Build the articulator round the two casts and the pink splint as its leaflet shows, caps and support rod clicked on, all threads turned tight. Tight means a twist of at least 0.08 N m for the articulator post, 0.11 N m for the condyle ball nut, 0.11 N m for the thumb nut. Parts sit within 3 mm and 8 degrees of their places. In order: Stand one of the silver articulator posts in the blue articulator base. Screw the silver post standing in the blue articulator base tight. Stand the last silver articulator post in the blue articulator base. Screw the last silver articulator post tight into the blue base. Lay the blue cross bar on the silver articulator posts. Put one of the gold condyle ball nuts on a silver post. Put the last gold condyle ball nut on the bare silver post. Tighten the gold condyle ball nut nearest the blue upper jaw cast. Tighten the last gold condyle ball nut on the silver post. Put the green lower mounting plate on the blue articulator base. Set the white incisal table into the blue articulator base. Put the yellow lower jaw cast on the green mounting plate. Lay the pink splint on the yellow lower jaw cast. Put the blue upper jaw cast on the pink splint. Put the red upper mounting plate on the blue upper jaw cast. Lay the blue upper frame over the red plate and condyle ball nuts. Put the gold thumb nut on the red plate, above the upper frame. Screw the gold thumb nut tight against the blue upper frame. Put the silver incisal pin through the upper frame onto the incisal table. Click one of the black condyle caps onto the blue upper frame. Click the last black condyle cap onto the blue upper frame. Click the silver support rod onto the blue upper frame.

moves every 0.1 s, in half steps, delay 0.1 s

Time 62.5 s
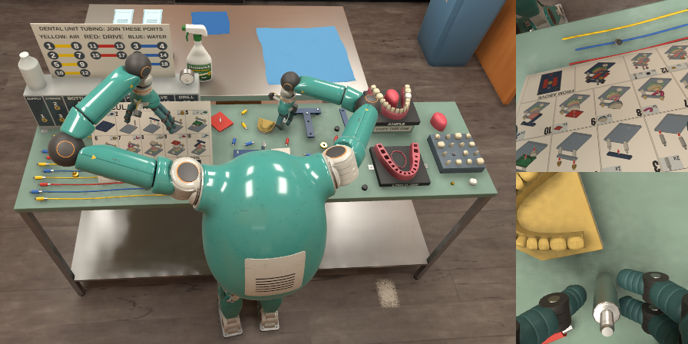C554 R556841557500600501555500584023t500479645i512520647m488519646e623782525 L438774491500600500402500519126t500575645i512426647m488426647e394742436

hold
Rt500503500i500495500m500497500
Rt500504500m500496500
Ri500495499m500496500
Rt500504500i500495499m500496500
Rt500504500i500496500m500496500
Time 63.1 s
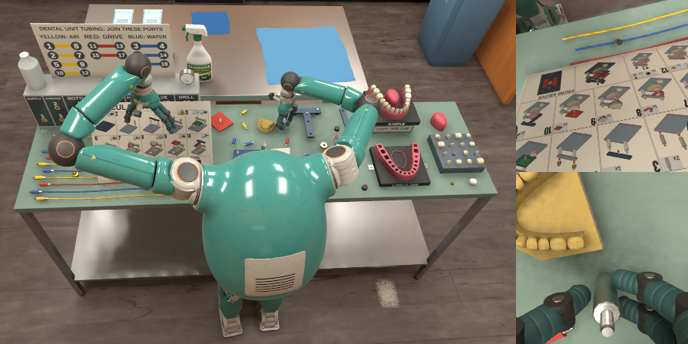C554 R556841557500600501555500584014t500484645i512514646m488515646e623782525 L438774491500600500402500519126t500575645i512426647m488426647e394742436

Rt500504500m500496500
R500502500t500503499i500498499m500498499
Rt500508496i500493497m500494497
R500498500t500514493i500489495m500489495
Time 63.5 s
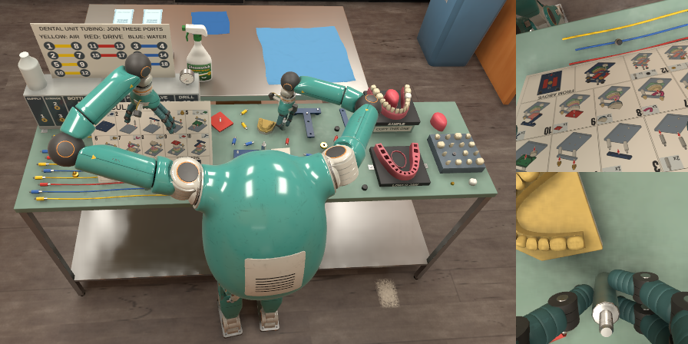C554 R556841557500600501555500584009t500486645i512512646m488513646e623782525 L438774491500600500402500519126t500575645i512426647m488426647e394742436

R500486500
R496468498i500489496m500489496
R480448481500498500500
R457438460
